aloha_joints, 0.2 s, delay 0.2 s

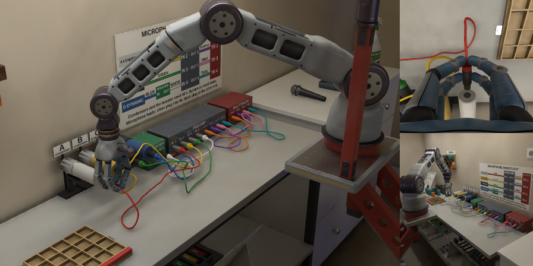R joints -42 61 70 2 51 -48, 698 472 111, -5 0 -100, 1 100 0, 1, tips 19 -8 146, 18 10 147, -18 15 146, -18 -13 146. Torso joints 549. Base. Camera -308 1359 866, 56 -72 -41, -79 -62 0
[-0.741, 1.068, 1.220, 0.039, 0.892, -0.845, 0.01, 0.019, -0.008, 0.146, 0.018, 0.010, 0.147, -0.018, 0.015, 0.146, -0.018, -0.013, 0.146, 0.549, 0.000, 0.000, 0.000]

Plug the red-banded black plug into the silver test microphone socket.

[-0.739, 1.074, 1.209, 0.038, 0.894, -0.844, 0.00, 0.019, 0.014, 0.134, 0.018, -0.021, 0.128, -0.018, -0.017, 0.129, -0.018, 0.019, 0.128, 0.549, 0.000, 0.000, 0.000]
